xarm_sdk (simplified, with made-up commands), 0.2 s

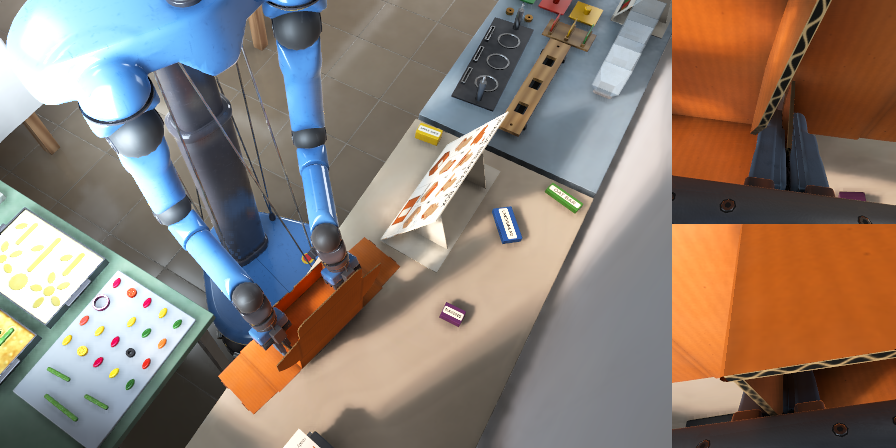R 457 -215 26, 47 3 -88, -7 100 0, 7. L 461 22 37, 41 0 -91, -1 100 0, 7. Base. Camera 897 -392 1507, -37 32 -87, 68 73 -2
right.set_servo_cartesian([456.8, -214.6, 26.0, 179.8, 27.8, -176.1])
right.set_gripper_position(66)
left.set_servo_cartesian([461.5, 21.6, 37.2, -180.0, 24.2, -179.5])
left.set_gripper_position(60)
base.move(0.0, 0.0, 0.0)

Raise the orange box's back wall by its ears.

right.set_servo_cartesian([456.0, -214.3, 22.9, 180.0, 28.2, -176.2])
right.set_gripper_position(0)
left.set_servo_cartesian([461.4, 21.7, 35.1, -180.0, 24.0, -179.6])
left.set_gripper_position(0)
base.move(0.1, 0.0, 0.0)
